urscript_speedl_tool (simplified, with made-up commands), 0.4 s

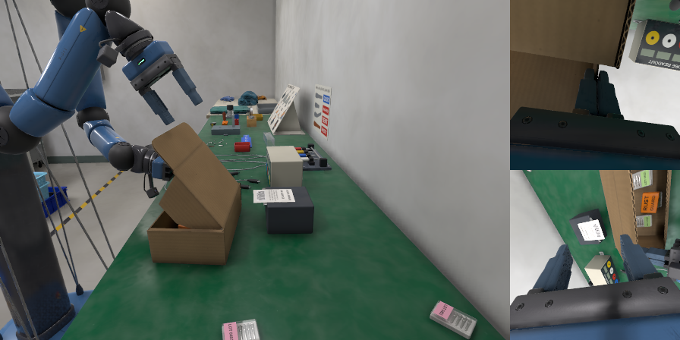R -151 79 594, 53 85 -4, -83 52 17, 67. L -145 267 731, 98 18 -10, 11 -2 99, 6. Base. Camera 381, 0 34 94, 100 1 0

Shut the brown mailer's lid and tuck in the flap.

right: speedl(in_tool([-0.013, 0.036, 0.073, -0.15, 0.02, -0.20]), a=5)
right: rq_move(73)
left: speedl(in_tool([0.000, 0.000, 0.000, 0.00, 0.00, 0.00]), a=5)
left: rq_move(255)
set_base([0.000, 0.000, 0.000])
